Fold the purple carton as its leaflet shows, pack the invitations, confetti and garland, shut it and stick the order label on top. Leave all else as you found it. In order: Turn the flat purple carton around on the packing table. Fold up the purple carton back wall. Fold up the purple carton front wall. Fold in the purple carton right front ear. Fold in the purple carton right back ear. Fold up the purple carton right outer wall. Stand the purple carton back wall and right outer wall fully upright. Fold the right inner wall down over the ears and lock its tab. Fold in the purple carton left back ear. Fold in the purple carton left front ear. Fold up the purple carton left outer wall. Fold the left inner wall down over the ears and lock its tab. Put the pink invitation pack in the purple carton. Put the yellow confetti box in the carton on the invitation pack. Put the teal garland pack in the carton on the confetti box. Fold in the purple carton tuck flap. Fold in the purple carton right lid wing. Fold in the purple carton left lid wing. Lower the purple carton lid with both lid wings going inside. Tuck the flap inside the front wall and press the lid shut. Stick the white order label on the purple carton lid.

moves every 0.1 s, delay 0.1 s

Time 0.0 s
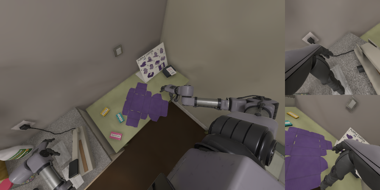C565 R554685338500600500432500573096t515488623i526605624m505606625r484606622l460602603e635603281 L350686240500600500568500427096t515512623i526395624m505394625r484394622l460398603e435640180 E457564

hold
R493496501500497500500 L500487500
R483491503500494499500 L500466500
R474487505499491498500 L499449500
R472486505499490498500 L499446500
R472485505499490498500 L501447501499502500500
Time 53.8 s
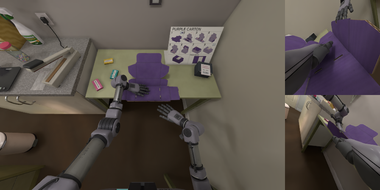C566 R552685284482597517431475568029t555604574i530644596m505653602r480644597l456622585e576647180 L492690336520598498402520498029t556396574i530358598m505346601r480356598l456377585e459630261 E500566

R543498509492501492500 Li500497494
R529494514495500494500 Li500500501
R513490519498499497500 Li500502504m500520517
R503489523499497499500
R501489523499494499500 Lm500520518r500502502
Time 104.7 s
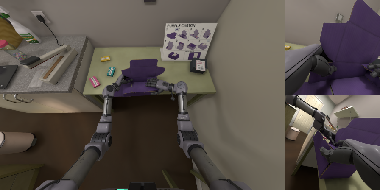C566 R525675339450585515422448536047t566559604i527619617m505623624r481633609l457614594e563641246 L479668360582551527510534406000t515457624i521443624m505447625r489451621l471448609e446643244 E500566

hold
Rt501497503i499488504m500498499
Rt501495505i499489503
Rt501494507i499489503
Ri499487503m500500499
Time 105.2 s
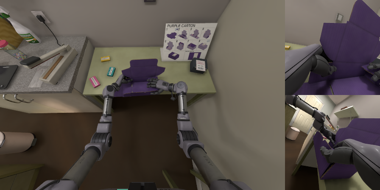C566 R525674339450585515422448536033t567558604i526602624m505610627r481631611l457614594e562641246 L479668360582551527510534406000t515457624i521443624m505448625r489451621l471448609e446643244 E500566

Rt499501502i499486503m500497499r501495503l500498502
Rt498507497i498483502m500486502r502484509l502491507
Rt498509494m500482502r502484509
Rt503502495m500482501r502483508l502492506
Rt507495496m500482500r502483506l502493505
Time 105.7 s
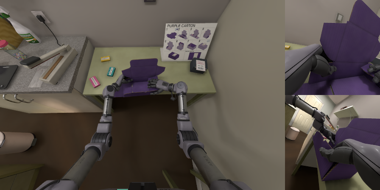C566 R525674339450585515422448536021t566559606i525592626m505599628r483618618l459607600e562641246 L480668360582551527510534406000t515457624i521443624m505448624r489452620l471448609e447643244 E500566

Rt507490498i499491500m500482499r502482505l502492504
Rt499499500i499491500m500482498r502482504l501493504
Rt495503501i499491500m500482497r502482503
Rt494505502i499492500m500483497r502482502
Rt497503501m500483496r502482500
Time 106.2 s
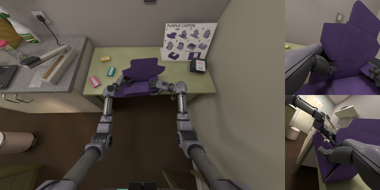C566 R524675339450586514422449536010t570556603i523579626m505582628r485595626l461597606e562641246 L480668360582550526510534406000t516457624i521443624m505448624r489452620l471448609e447643244 E500566

Rm500483495r502482499
Rm500484494r501485498 Lm500514491r500501499
Rm500488495r501491498
Rm500497498r500502498
Ri500495499m500500501r499505498l500498501
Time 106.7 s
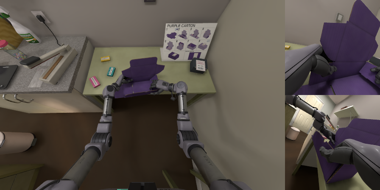C566 R525675339450585514422449536000t567558604i523574626m505562622r487572625l462596606e562641246 L480668360582551527510534406000t516457624i521443624m505448624r489452620l471448609e446643244 E500566

Ri499491501m500492501r501492497l502492503
Ri499492501
Ri499492500m500492501r501491499
Ri499489498m500493501r500496500 Lr500501500
Rm500498502r500496500
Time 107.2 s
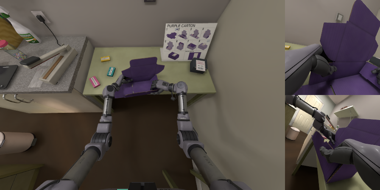C566 R525674339450585515422448536000t567559604i522565627m505556625r488565622l463589609e562641246 L480668360582551527510534406000t516457624i521443624m505448624r489452620l471448609e446643244 E500566

Rm500503501
Rm500508500r500499500
Rm500508499r500501499
Rm500504499
Rm500500499
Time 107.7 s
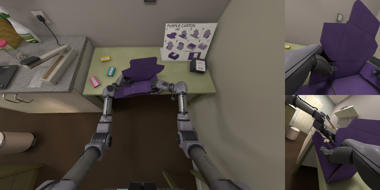C566 R525674339450585514422448536000t567559604i521556625m505561626r488564622l463589609e562641246 L480668360582551527510534406000t516457624i521443624m505448624r489452620l471448609e446643244 E500566

Rm500498500r500499499
Rr500497499
Rr500496500
R502500501499498498500r500495500
R505499502498495495500r501494500
R507499503498494493500
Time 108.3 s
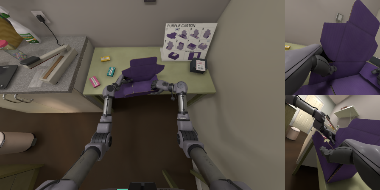C566 R525675339451586514421449535000t567559604i521556625m505560625r488564622l463589609e562641247 L480668360582551527510534406000t516457624i521443624m505448624r489452620l471448609e447643244 E500566

R507499503498494493500
R507499503498494493500r500498499
R507498503498493493500r500499498
R507498503497493493500r500501498
R507498503497494493500r500502498
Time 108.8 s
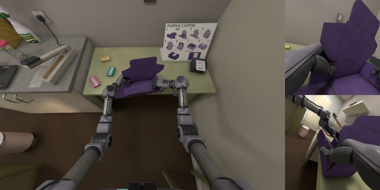C566 R529674340460592505412460527000t567559604i521556625m505560625r488563622l463589609e562636254 L480668360582551527510534406000t516457624i521443624m505448624r489452620l471448609e447643244 E500566

R505499502499496494500r500500498
R503500501500498497500r500497498
Rm500498499r501493499
Rr501490500
Rr501492501
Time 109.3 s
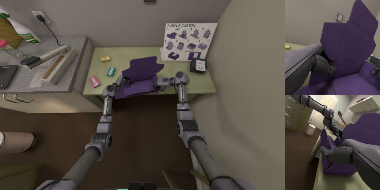C566 R531674341467594501408468522000t567559604i521556625m505560626r487566621l463589609e561633259 L480668360582551527510534406000t516457624i521443624m505449624r489453620l471448609e447643244 E500566

Rr501491500 Lt502467483i498523488m500513492
R500500499m500501500r501494499
Ri499490496m500485491r501484493l501497500
Ri499488495l503485503 Lt503467482r500500501
Ri499490495m500486491l503485502
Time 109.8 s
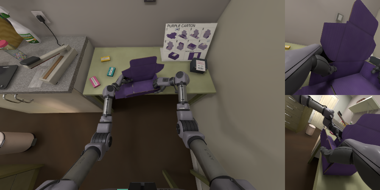C566 R531674341467594501408468522000t567559604i521554624m505556623r488560622l463587609e561633259 L480668360582551527510534406000t516458624i521443624m505449624r489453620l471448609e447643244 E500566

Ri500494496m500487490l503485501 Lr500501499
Ri500496496m500487490l503485500 Lr500499500
Ri500496496m500487489l503485499
Ri500496496m500487489l503486498 Lr500502499
Ri500496496
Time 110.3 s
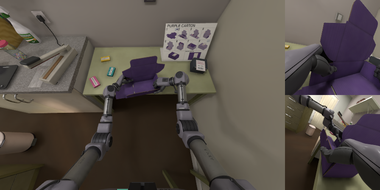C566 R530674341467594501408467522000t567559604i520541617m505546617r489552619l469563611e561633259 L481668360582550526510533406000t516458624i521444624m505449624r489452621l471448609e447643244 E500566

Ri500497496m500488489r500494497l502491497
Ri500497496m500488488r501493496l502490497
Ri500498496m500489489r501492495l502489496 Lt502466481m500511493
Ri500498496r501492495l502490496
Ri500498496m500492492r501492495l502491496
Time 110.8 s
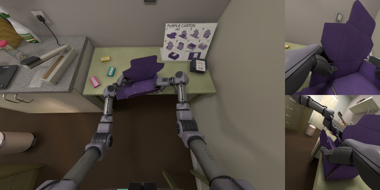C566 R530674341466594500408467521000t567559604i520536610m505539612r489545615l471554609e561633259 L481668360582550526509533406000t516458624i521444624m505449624r489454620l471448609e447643244 E500566

Ri500498495r501492494
Rt491506500i500500497l501497498
Rt487512496i500498495l501496497
Ri500497494r500494496
Ri500495493l501494497
